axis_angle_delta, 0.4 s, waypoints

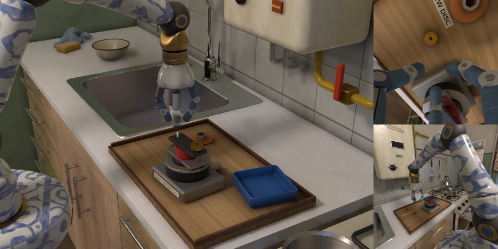R 504 143 127, 1 1 -100, 75 -67 0, 33, tips 0 -25 146, 21 12 147, -21 12 147. Base. Camera 308 -961 660, 17 88 -44, 98 -20 -2

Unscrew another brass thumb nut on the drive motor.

position: 0.4 -5.7 3.2; rotation: 0.00 0.01 -1.00 48.2; gripper: 3.3; thumb: 0.0 0.1 0.0; index: 0.0 0.0 0.0; middle: 0.0 0.0 0.0
